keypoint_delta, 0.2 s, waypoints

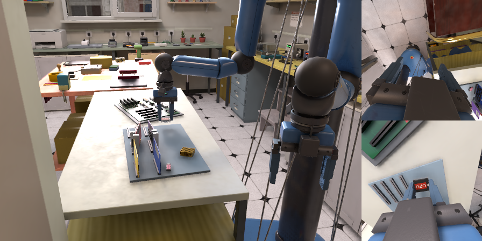R -63 418 1104, 0 100 0, 99 0 10, 37. L 253 343 525, -1 100 -1, -98 -1 21, 94. Base. Camera 477, 0 37 93, 100 0 0

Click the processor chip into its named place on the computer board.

R502498527535501508463501494 L500500500 B500500500
